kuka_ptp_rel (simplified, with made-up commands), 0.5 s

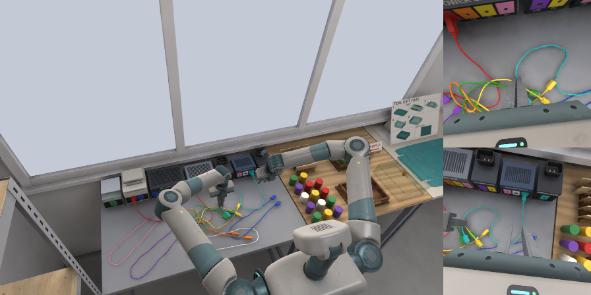R joints 114 29 -115 112 -97 67 -96, 641 -118 151, 36 0 -93, -1 -100 0, 25. L joints 96 25 -109 92 -85 73 -114, 640 110 27, 0 -1 -100, 1 -100 1, 2. Torso joints 636. Base. Camera -186 419 1348, 67 -24 -71, -31 -95 3

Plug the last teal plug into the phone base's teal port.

R: PTP_REL {A1 0.00, A2 -0.02, A3 0.01, A4 -0.06, A5 0.04, A6 0.01, A7 -0.05}
L: PTP_REL {A1 1.14, A2 -3.09, A3 -0.73, A4 -12.45, A5 4.93, A6 1.33, A7 15.85}
L: GRIP(0.0)
